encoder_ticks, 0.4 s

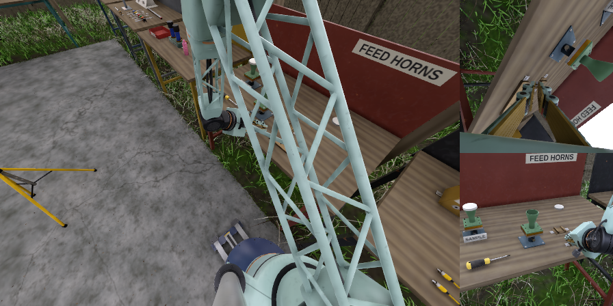R joints -53 48 121 -82 57 44, 639 342 83, 65 -52 -55, 70 14 70, 8. Torso joints 143. Camera 43 242 710, 49 25 -84, 45 -89 0
1444,2593,3426,1120,2700,2545,8,143

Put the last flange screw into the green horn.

1457,2603,3309,1239,2739,2769,0,143
